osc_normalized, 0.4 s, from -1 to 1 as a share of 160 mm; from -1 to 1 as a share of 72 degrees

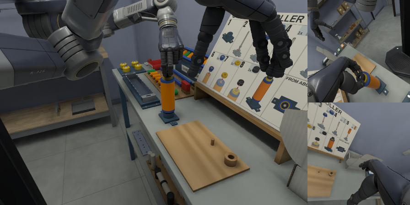R 491 -57 307, 0 0 -100, 100 0 0, 96, tips 15 -12 123, 21 106 124, 4 106 125, -13 107 122, -28 104 102. L 402 275 193, 1 -1 -100, -3 100 -1, 21, tips 16 -29 124, 23 -65 125, 5 -66 125, -10 -41 58, -21 -40 53. Base. Camera 379 -351 412, -4 88 -48, 100 1 -7

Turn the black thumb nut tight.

[0.000, 0.000, 0.000, 0.000, 0.000, 0.000, -1.00, 0.000, 0.000, 0.000, 0.000, 0.000, 0.000, 0.000, 0.000, 0.000, 0.000, 0.000, 0.000, 0.000, 0.000, 0.000, 0.002, 0.001, 0.000, 0.005, 0.004, -0.181, 0.88, 0.000, 0.000, 0.000, 0.000, 0.000, 0.000, 0.000, 0.000, 0.000, 0.002, -0.004, -0.011, 0.000, 0.000, 0.000, 0.000, 0.000, 0.000]
